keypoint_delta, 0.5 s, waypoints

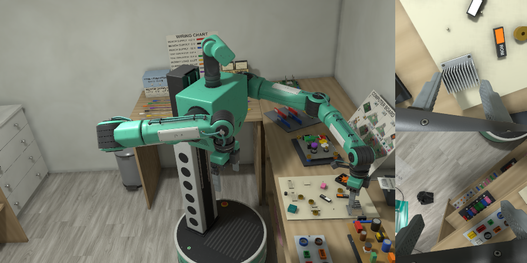R 21 727 899, 0 100 0, 56 0 83, 110. L 532 1005 1045, -1 100 0, 62 0 78, 55. Base. Camera 1085, -6 51 86, 99 11 0

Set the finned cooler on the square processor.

R500500500 L504500497526500466477500536 B500500500
